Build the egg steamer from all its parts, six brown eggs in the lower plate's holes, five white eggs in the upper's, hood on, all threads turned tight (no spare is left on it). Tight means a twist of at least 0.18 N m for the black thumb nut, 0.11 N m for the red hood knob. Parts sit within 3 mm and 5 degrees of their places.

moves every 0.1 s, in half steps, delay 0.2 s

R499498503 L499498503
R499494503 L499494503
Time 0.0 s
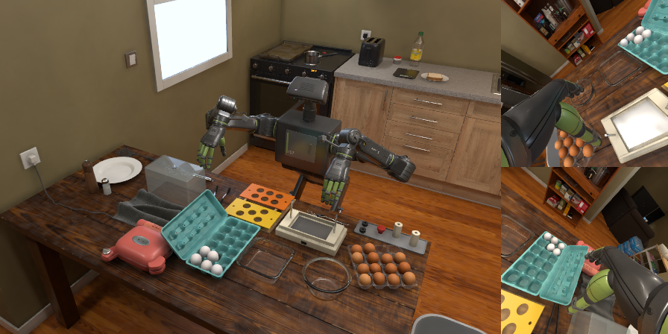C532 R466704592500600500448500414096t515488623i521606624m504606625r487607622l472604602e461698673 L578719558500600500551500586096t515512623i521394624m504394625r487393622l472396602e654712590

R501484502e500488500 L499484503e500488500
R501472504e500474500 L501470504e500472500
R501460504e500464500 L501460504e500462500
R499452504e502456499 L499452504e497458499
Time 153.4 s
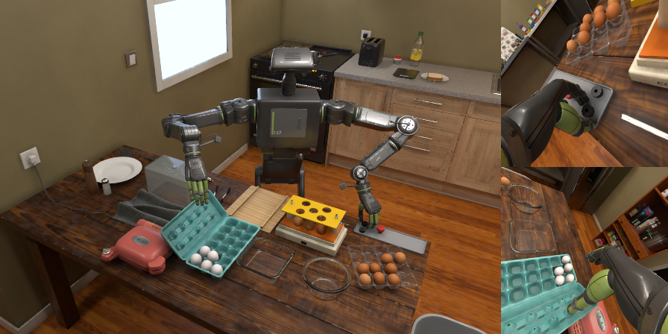C532 R456717553500600500529500404096t515488623i521606624m504606625r487607622l472604602e417690641 L630783592500600500453500588037t515479624i523427625m507427625r490460566l479461560e674693647

Lt500495500i500505500m500505500
hold
Lt500495500m500505500
Lt500496500i500505500m500505500
Lt500496500i500505500m500505500
Lt500496500i500505500m500505500
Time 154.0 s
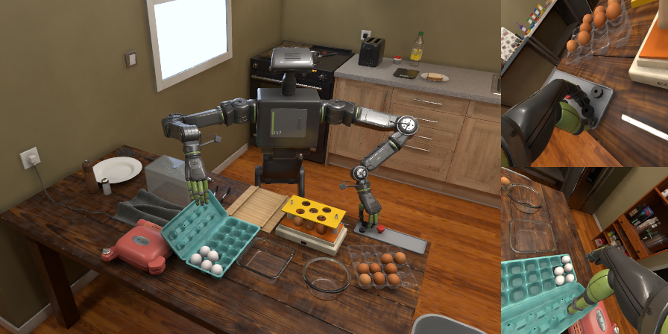C532 R456717553500600500529500404096t515488623i521606624m504606625r487607622l472604602e417690641 L630783592500600500453500588028t515474624i523432625m507432625r490460566l479461560e674693647

Lt500501500i501500500m500505500
Lt500497499i500502499m500502499
Lt501489497i499505498m500504498r500499498l500499498
Lt501485496i499506498r500500497l500500497
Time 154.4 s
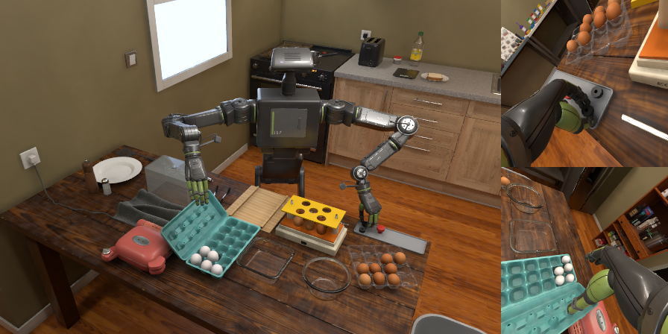C532 R456717553500600500529500404096t515488623i521606624m504606625r487607622l472604602e417690641 L630783592500600500453500588023t515474625i524435626m507437626r490460566l479461560e674693647

Lt501488497i499504499
Lt501488497i499505499m499505498r500500497l500500497
Li499506499r500500497
Ll501499498
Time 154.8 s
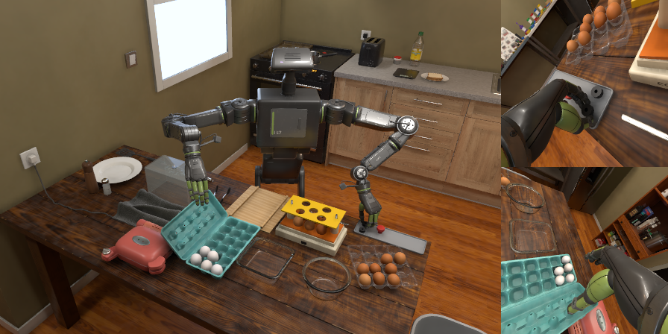C532 R456717553500600500529500404096t515488623i521606624m504606625r487607622l472604602e417690641 L630783592500600500453500588021t515472624i524435625m507436625r491460563l479461557e674693647

Lm500506498r500500497l501499498
L499492503
L499480503t501488497i499507498r499500497l500500498
L500458500r499499497l500500498
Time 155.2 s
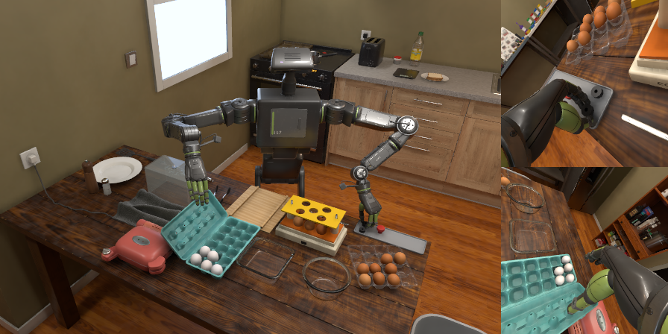C532 R456717553500600500529500404096t515488623i521606624m504606625r487607622l472604602e417690641 L630783592500600500453500588020t515472624i524435625m506436625r491460560l479460554e674693647

L500432500
L501410502t500487497l500499499
L501398502
L492394503500498500500t501485496i499507498m500507497r500498499l500499499
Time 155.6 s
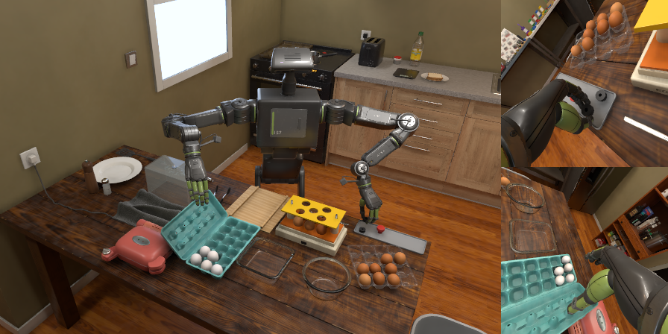C532 R456717553500600500529500404096t515488623i521606624m504606625r487607622l472604602e417690641 L630772592500600500453500588020t515472624i524436625m506436625r490459557l479460552e676689654

L477398502500496500500t501484495i499508498
L453412499500490500500l500499499
Re499500498 L425434498500484500500r500499499e469470399
L406460497502480499500m499508497
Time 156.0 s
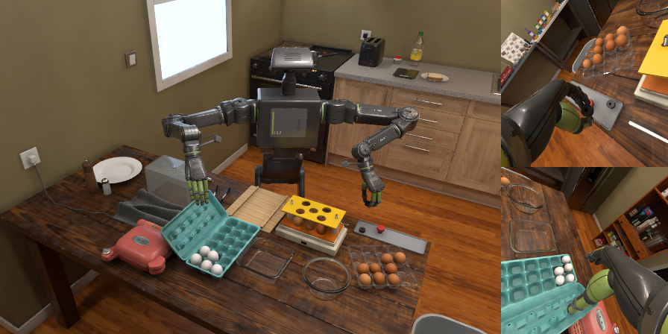C532 R456717553500600500529500404096t515488623i521606624m504606625r487607622l472604602e417690641 L627750592500600499451500587020t515471624i524436625m506436625r490458556l478459551e676686654

L397480495501478497500
L391492496500478500500
L391496497500480500500e389478369
L392498499500482500500e374458387
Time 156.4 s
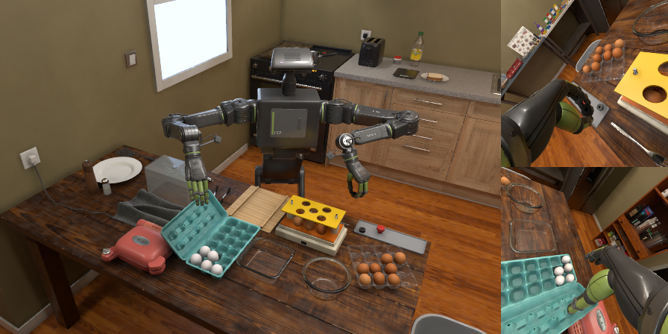C532 R456717553500600500529500404096t515488623i521606624m504606625r487607622l472604602e417690641 L606743591500600500438500579020t514471624i524436625m506436625r490457556l478458551e661681624

L391496497500484500500e360444407
L391496497501486502500e360438432
L391496497501486502500e366452449
L396498498500488500500e369468465
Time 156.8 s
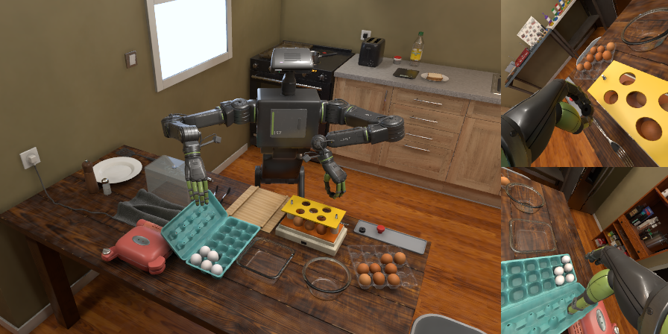C532 R456717553500600500529500404096t515488623i521606624m504606625r487607622l472604602e417690642 L582742589500600500428500570020t514471624i524436625m506436625r490457556l478458551e632670603

L393496497500490500500e373478476
L399496497498490501500e389494485
L406498499499492503500e400510492
L432504500501494502500e431514496
